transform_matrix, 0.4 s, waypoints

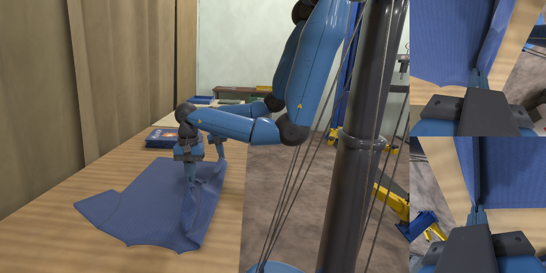R 407 -302 58, -27 -1 -96, 96 6 -27, 4. L 427 182 144, -7 0 -100, -100 -7 7, 4. Base. Camera 196 946 535, 23 -93 -29, -97 -24 2
right matrix: -0.061 0.961 -0.268 0.407 0.998 0.060 -0.009 -0.302 0.007 -0.269 -0.963 0.058; gripper: 0.004
left matrix: 0.067 -0.995 -0.072 0.427 -0.998 -0.067 0.004 0.182 -0.009 0.071 -0.997 0.144; gripper: 0.004
base: 0.000 0.000 0.000

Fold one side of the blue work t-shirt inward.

right matrix: -0.058 0.931 -0.360 0.423 0.998 0.059 -0.009 -0.301 0.013 -0.360 -0.933 0.047; gripper: 0.003
left matrix: 0.067 -0.993 -0.093 0.481 -0.998 -0.067 0.001 0.185 -0.007 0.092 -0.996 0.107; gripper: 0.003
